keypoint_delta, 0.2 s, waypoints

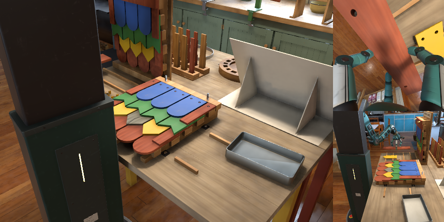R -405 543 1273, 1 100 -1, -25 -1 -97, 83, tips 0 -46 152, 50 29 153, -40 23 152. Base. Camera 633, 1 53 85, 100 -1 0

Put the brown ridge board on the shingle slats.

R499556499495499489504501515t500508499i476486497m515494497 B500500500
